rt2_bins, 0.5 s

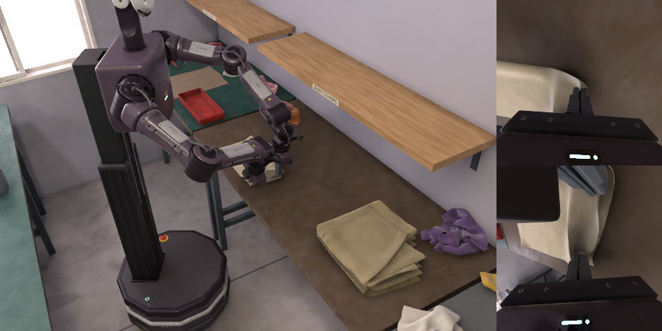R 411 -19 18, -22 53 -82, 45 -69 -57, 2. L 522 6 28, -9 6 -99, 49 -87 -10, 2. Base. Camera 551 -1492 1176, -8 80 -59, 100 5 -7

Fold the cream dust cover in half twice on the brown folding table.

0 131 117 127 128 128 128 255 130 125 127 128 128 128 255 128 128 128
